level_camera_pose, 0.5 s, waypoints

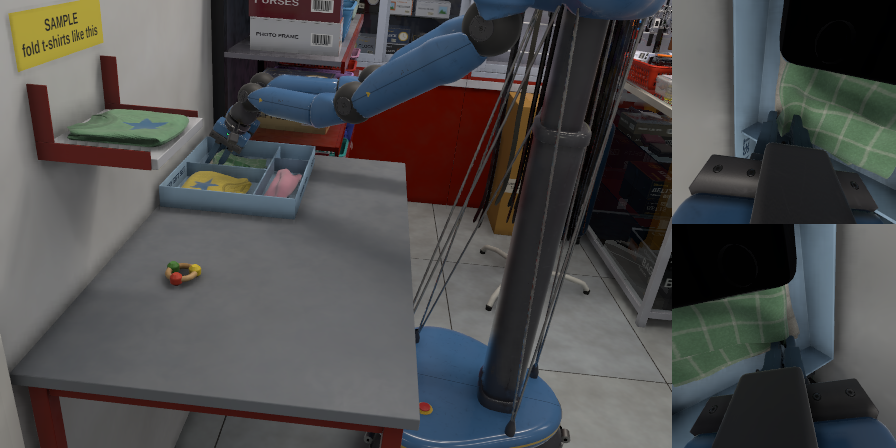R -290 587 1694, -48 88 1, -87 -48 7, 8. L -301 587 1572, -48 87 8, 87 48 -8, 21. Base. Camera 1443, 3 43 90, 100 -7 0
R428647673452588501413452507008 L425647643452587508587548492021 B500500500

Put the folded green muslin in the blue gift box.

R427646673452588501413452507024 L424646643452587508587548492024
